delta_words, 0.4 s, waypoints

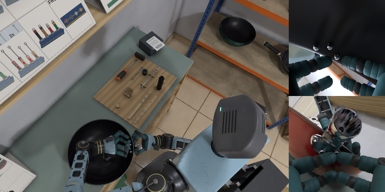R 15 1024 268, -93 -32 -15, 8 -60 80, 0, tips 19 -8 108, 19 7 108, -19 6 110, -19 -7 113. L 23 993 266, 95 18 24, -30 47 83, 12, tips 19 14 109, 19 -14 109, -19 -14 109, -19 14 109. Base. Camera 1090, 8 88 46, 100 -9 0

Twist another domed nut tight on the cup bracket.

R right 0t500502499i500495497m500498499r500502499 L left 9 down 16 away 9 tipnear 56 ccw 27 tipright 6 close 1t500501500i500500500m500500500r500499499 B500500500
